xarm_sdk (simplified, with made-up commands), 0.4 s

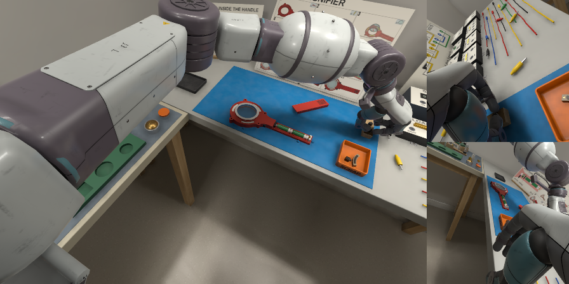R 541 -378 68, 1 19 -98, 39 90 18, 38, tips 21 29 153, 30 87 155, 6 87 154. L 796 -223 17, 17 2 -98, -11 99 0, 0, tips 24 -45 133, 27 -73 135, 9 -54 93. Base. Camera 207 34 501, 53 27 -80, 46 -89 0
right.set_servo_cartesian([540.5, -377.9, 68.5, 169.5, -4.0, 157.2])
right.set_gripper_position(270)
right.move_thumb(21.3, 28.8, 153.3)
right.move_index(29.6, 87.1, 154.8)
right.move_middle(5.7, 87.1, 154.5)
left.set_servo_cartesian([796.3, -222.9, 17.4, 179.8, 10.2, -173.8])
left.set_gripper_position(0)
left.move_thumb(24.2, -44.9, 132.9)
left.move_index(27.1, -73.3, 134.9)
left.move_middle(8.5, -54.4, 92.8)
base.move(0.0, 0.0, 0.0)

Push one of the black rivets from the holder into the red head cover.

right.set_servo_cartesian([540.3, -378.2, 68.5, 169.5, -4.0, 157.2])
right.move_thumb(21.7, 29.4, 153.6)
right.move_index(29.6, 87.6, 154.8)
right.move_middle(5.7, 87.3, 154.5)
left.set_servo_cartesian([796.5, -223.5, 17.6, 179.8, 10.2, -173.8])
left.set_gripper_position(4)
left.move_thumb(24.3, -45.1, 132.2)
left.move_index(27.5, -69.3, 134.1)
left.move_middle(8.6, -54.0, 85.7)
